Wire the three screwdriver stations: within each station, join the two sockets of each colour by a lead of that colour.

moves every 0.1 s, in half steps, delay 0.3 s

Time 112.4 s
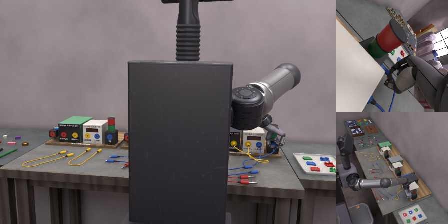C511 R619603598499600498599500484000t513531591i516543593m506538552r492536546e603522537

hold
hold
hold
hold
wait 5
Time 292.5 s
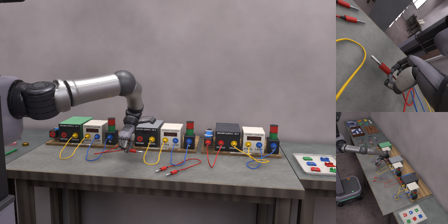C511 R464606591500600500471500404000t515531590i516543591m506537553r491536547e465530549

R522496536501372497500
R518512547501372497500
R515520553501376497500
R511522555501390497500
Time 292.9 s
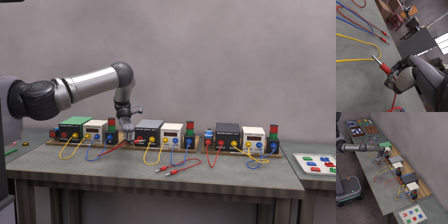C511 R467599594502600501541500409000t515531590i516543591m506537553r491536547e464523549

R508518549502408499500
R506516539502436499500
R503512530502460499500
R501508520500480500500
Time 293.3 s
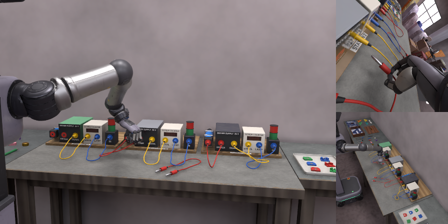C511 R470603603502600503589500455000t515531590i516543591m506537553r491536547e463521549

hold
R498500505
hold
hold
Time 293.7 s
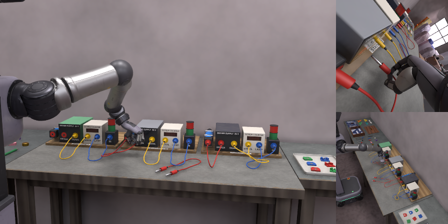C511 R471605608501600503597500477000t515531590i516543591m506537553r491536547e463521549

hold
R500496504500498500500
R502496513497496499500
R502496517
R501496520496498500500
R501498520498500501500
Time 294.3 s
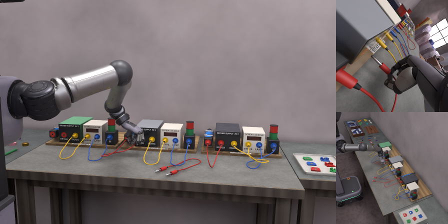C511 R471605608501600503598500478000t515531590i516543591m506537553r491536547e463522549

R501498520
R500498513
R499498507
R499498503
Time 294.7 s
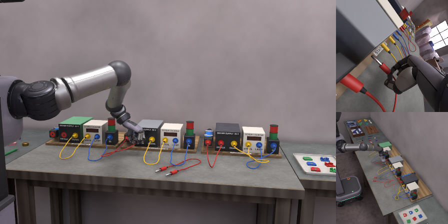C511 R472605612500600501598500479000t515531590i516543591m506537553r491536547e461522552

hold
hold
hold
R500498509t502515492i503487491
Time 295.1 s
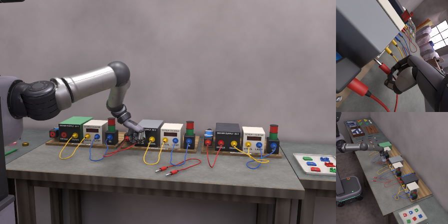C511 R472605614500600501598500479000t515531590i516543591m506537553r491536547e460523553

R501498520i503486491
R502498530i503486490
R501496535
R499496534
R495496531
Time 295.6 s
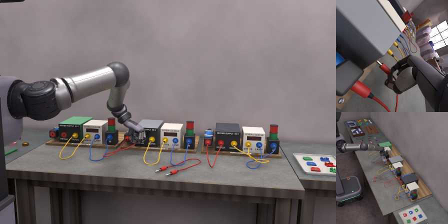C511 R472605615500600501598500479000t514531590i516544591m506537553r491536547e459523554

R495494531
R496496529
hold
R495494518
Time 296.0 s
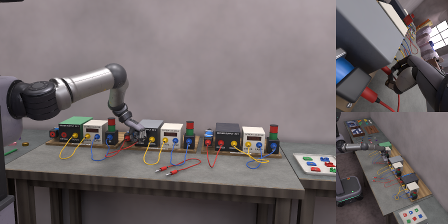C511 R472605619500600501598500479000t513531590i516544592m506537553r491536547e457525557

hold
R494496516
R498496510
R499496503
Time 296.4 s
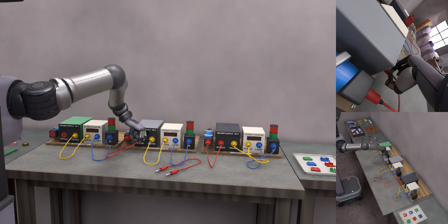C511 R473605620500600501598500478000t512532590i516544592m506537553r491536547e455526558

R500496500
R501498497
hold
hold
hold
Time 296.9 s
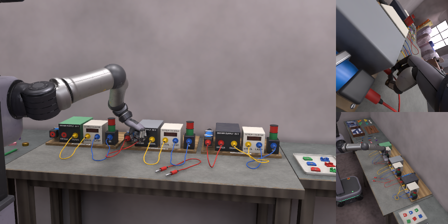C511 R472605620500600501598500479000t513532590i516544592m506537553r491536547e456526558

R500496500t503514492i503485489
R499492498t502509495i502491493m500500502r500500501
R501478493500506500500t502499499i500503498m500500505r500499504
R505462487500516500500t501492502i499511500m499501506r500500506
R512446470500542500500t500491502i498512500m499499507r500498507
R520444455500570500500t500492501r500499504
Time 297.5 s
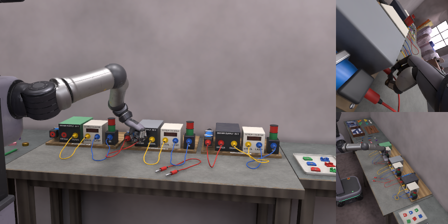C511 R473605620500600501598500479000t514532590i516544592m506537553r491536547e457525557

R529450441500598500500i499504500m500499503r500499503
R535460436500614500500t500499499
R538470432498624501500
R538480432498628501500
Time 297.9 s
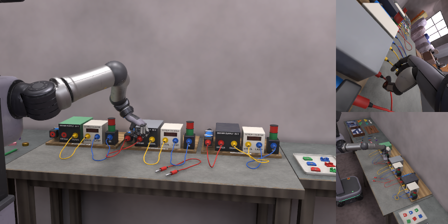C511 R475598616500600502592500461010t514523591i514556592m505536561r491534554e457523556

R536486433498630501500
R533490435498630501500
R530492434498630501500
R528496430498628501500
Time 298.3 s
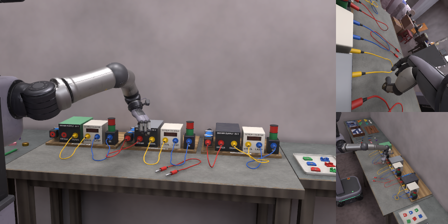C511 R481592605501600501547501412011t514522591i514557592m505536562r491534556e458525555

R529498432499628498500
R530500434499630498500
R534500441500630500500
R541504447500630500500
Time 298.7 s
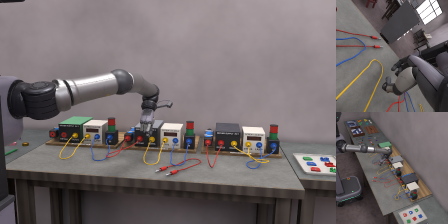C511 R487591595500600500474500403011t514522590i514557592m505536562r491534556e463530552

R544508449498630501500
R546514449498630501500
R545522442501630502500
R542532440501628502500
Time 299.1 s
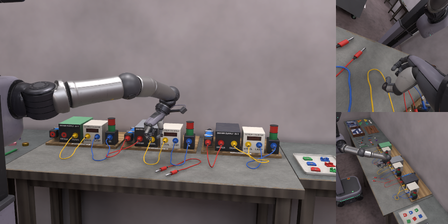C511 R493592585501600500416501446011t514522590i514557592m505536562r491534556e471532540

R533542444501616502500
R525550455501600502500
R516550470500576500500
R509546482500554500500
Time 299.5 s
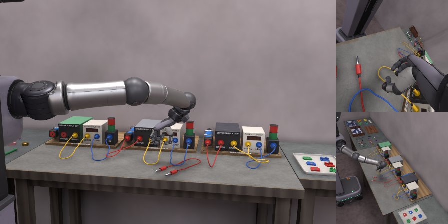C511 R501595576500600499402500517011t514522590i514557592m505536562r491534556e479535519

R505536491500530500500
R500526496
R499516498
hold
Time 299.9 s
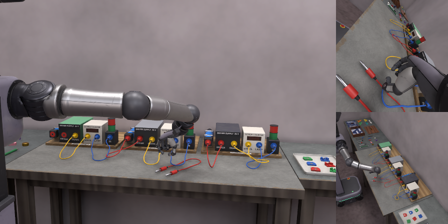C511 R504604570499600500421500562011t514522590i514557592m505536562r491534556e480543502

hold
hold
hold
R499512494
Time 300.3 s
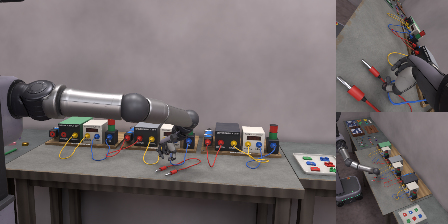C511 R505607569499600500425499566011t514522590i514557592m505536562r491534556e480544501

R500524487501500497500
R500536482
R498538483
R499532489
R499522494
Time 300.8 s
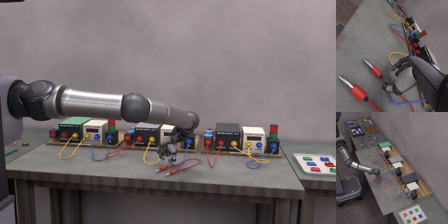C511 R505609568499600500425500566011t514522590i514557592m505536562r491534556e480544501

hold
hold
hold
R498498501
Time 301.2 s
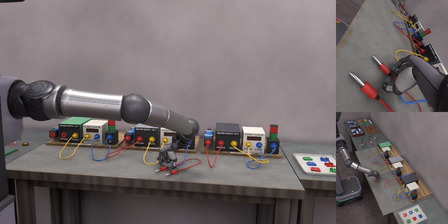C511 R505615566500600500425500566011t514522590i514557592m505536562r491534556e480544501

hold
hold
hold
Rt500504500i500496500
Rt500505500i500495500
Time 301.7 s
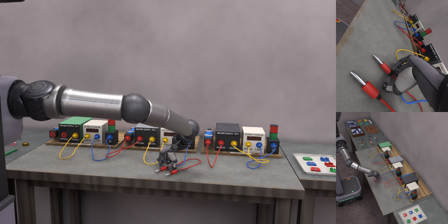C511 R505615566500600500425500566011t514522590i514557592m505536562r491534556e480544501

hold
Ri501495500
Ri501495500
Rt500501500i501495500
Rt500502500i500495500
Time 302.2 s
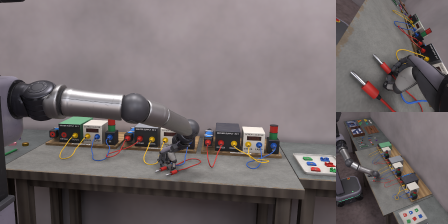C511 R505615566500600500425500566005t514527591i515552592m505536562r491534556e480544501

Rt500503500i500495500
Rt500504500i500495500
Rt500502500i500499500
Rt501504498i501495497m500500499r500500499
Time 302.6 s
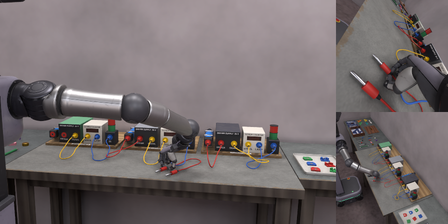C511 R505615566500600500425500566001t514528591i515547592m505536562r491534556e480544501

R497498499t501509495i502490494m500500498r500500497
Rt502513492i503487491m500500497
Rt502512493m500500497
Rm500500497r500500498
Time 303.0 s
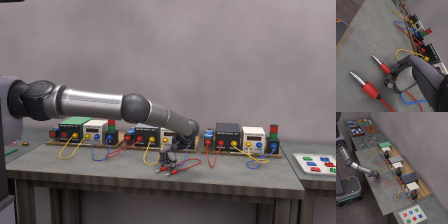C511 R505615566500600500425500566000t515530591i516545592m505536562r491534555e480544501

Rm500500497r500500498
Rr500500498
Rm500500497r500500498
hold
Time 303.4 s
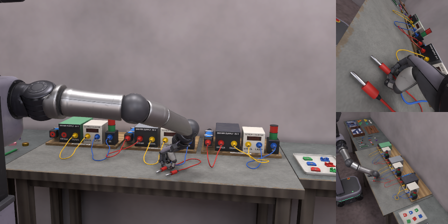C511 R505615566500600500425500566000t515531590i516544591m505536557r491534552e480544501

Rm500500498r500501498
hold
Rm500501498r500501498
hold
hold
Rr500501499
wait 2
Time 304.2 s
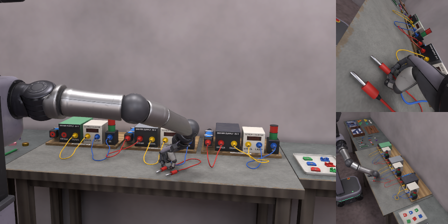C511 R505615566500600500425500566000t515531590i516544591m505537553r491535548e480544501

R498486501
R498470501
R496442502
R494418501
R487396500
R480386501
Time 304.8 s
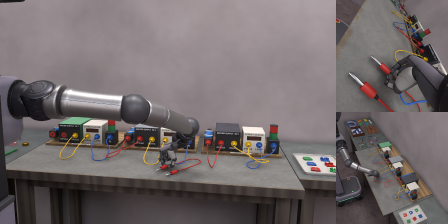C511 R505613566500600500425500566000t515531590i516544591m505537553r491536547e480544500

R470400502
R464426504
R470458503
hold
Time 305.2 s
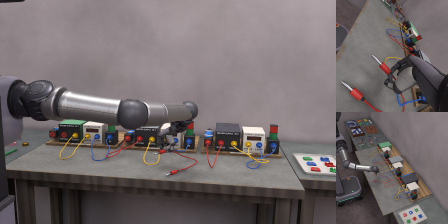C511 R503596566500600500425500566000t515531590i516544591m505537553r491536547e479547495

hold
hold
hold
hold
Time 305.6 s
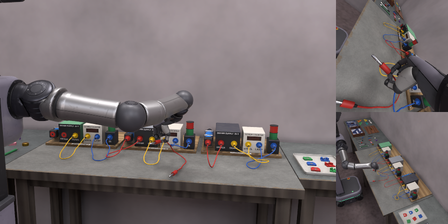C511 R499589567500600500425500567000t515531590i516544591m505537553r491536547e478548492

hold
R497500504
hold
hold
hold
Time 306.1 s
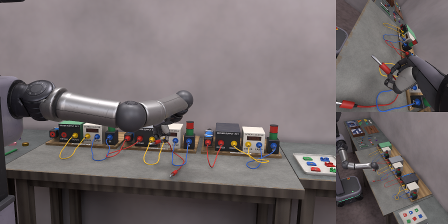C511 R499589567500600500425500566000t515531590i516544591m505537553r491536547e478548492

hold
B500504500
B500515500
B500531500
B500546500
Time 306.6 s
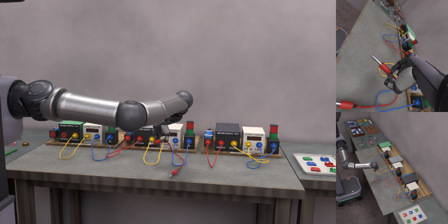C511 R499590567500600500425500566000t515531590i516544591m505537553r491536547e478548492

B501555500
R494496501 B501558500
B500554500
B500545500
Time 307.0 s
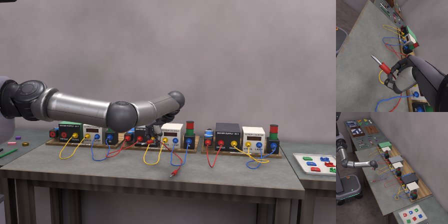C511 R488590569500600500425500566000t515531590i516544591m505537553r491536547e467548494

B500532500
B500516500
hold
hold
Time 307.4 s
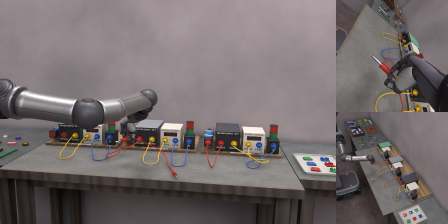C511 R465589572500600500425500566000t515531590i516544591m505537553r491536547e445548497

hold
hold
hold
hold
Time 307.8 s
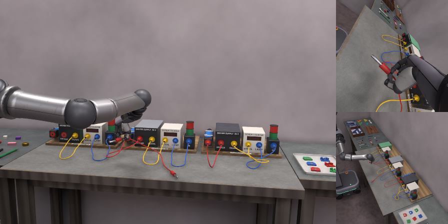C511 R462590573500600500425500566000t515531590i516544591m505537553r491536547e441548498

hold
R482500500
R462500499500496500500
R429500501500478500500
